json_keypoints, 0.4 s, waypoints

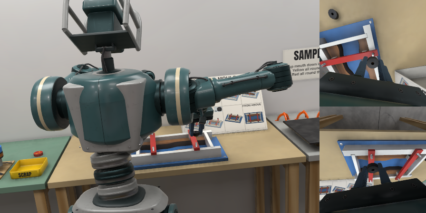R 369 -233 1033, 37 17 -92, -42 91 0, 30. L 541 -17 1033, 0 0 -100, 96 -27 0, 31. Base. Camera -1078 -332 1550, 95 16 -26, 14 -99 -9
{"right": {"points": [325.1, -253.4, 1142.3, 379.5, -255.7, 1032.5, 358.6, -210.7, 1032.5]}, "left": {"points": [541.2, -17.2, 1153.2, 565.1, -23.8, 1033.0, 516.2, -10.3, 1033.3]}, "base": [0.0, 0.0, 0.000]}

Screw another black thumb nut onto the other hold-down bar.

{"right": {"points": [326.4, -252.3, 1115.4, 374.6, -241.6, 1005.5, 366.3, -223.3, 1005.5]}, "left": {"points": [542.2, -15.8, 1124.2, 551.1, -18.5, 1004.2, 531.9, -13.1, 1004.3]}, "base": [0.2, 0.0, 0.000]}
